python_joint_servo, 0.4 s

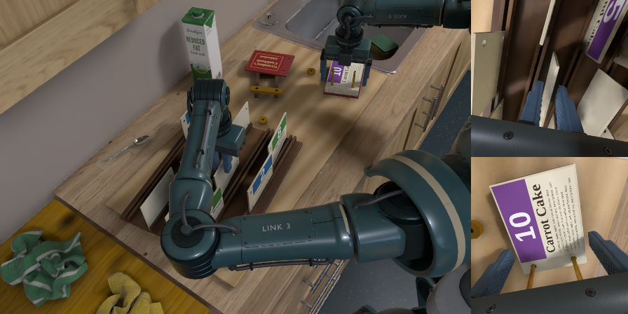R joints 90 7 -103 50 -81 81 -96, 593 -63 47, 0 0 -100, -67 -74 0, 101. L joints 78 71 -74 104 87 -95 -16, 432 373 103, 0 0 -100, 75 66 0, 18. Torso joints 439. Base. Camera -187 559 878, 61 -22 -76, -43 -90 -8
right.servo_j([1.575, 0.120, -1.790, 0.866, -1.422, 1.412, -1.673])
right.gripper.move(0.101)
left.servo_j([1.363, 1.239, -1.295, 1.817, 1.521, -1.661, -0.284])
left.gripper.move(0.018)
torso.move(0.439)
base.move(0.000, 0.000, 0.000)

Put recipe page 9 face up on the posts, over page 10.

right.servo_j([1.575, 0.119, -1.790, 0.863, -1.422, 1.412, -1.674])
left.servo_j([1.351, 1.238, -1.300, 1.815, 1.513, -1.645, -0.285])
left.gripper.move(0.000)
